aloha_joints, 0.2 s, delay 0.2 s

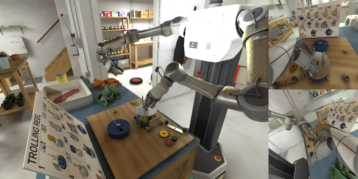R joints 54 66 -60 78 147 -81 -30, 537 -292 212, -71 41 -57, 50 87 0, 21, tips 15 24 122, 17 77 124, 7 47 80, -11 43 71. L joints 40 37 -76 125 2 -92 128, 541 48 119, 21 -37 -90, -87 -49 -1, 13, tips 16 -30 122, 18 -71 123, 7 -47 80, -11 -44 71. Torso joints 804. Base. Camera 852 558 498, -39 -82 -43, -89 45 -4
[0.704, 0.646, -1.333, 2.179, 0.037, -1.610, 2.227, 0.12, 0.016, -0.030, 0.122, 0.018, -0.071, 0.123, 0.007, -0.047, 0.080, -0.011, -0.044, 0.071, 0.944, 1.146, -1.053, 1.366, 2.565, -1.410, -0.525, 0.21, 0.015, 0.024, 0.122, 0.017, 0.077, 0.124, 0.007, 0.047, 0.080, -0.011, 0.043, 0.071, 0.804, 0.000, 0.000, 0.000]

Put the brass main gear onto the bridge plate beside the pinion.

[0.721, 0.816, -1.337, 2.245, 0.099, -1.391, 2.103, 0.30, 0.014, -0.017, 0.124, 0.016, -0.084, 0.125, 0.007, -0.047, 0.079, -0.011, -0.044, 0.071, 0.945, 1.148, -1.053, 1.368, 2.565, -1.409, -0.524, 0.21, 0.016, 0.024, 0.122, 0.017, 0.077, 0.124, 0.007, 0.047, 0.080, -0.011, 0.044, 0.071, 0.804, 0.000, 0.000, 0.000]
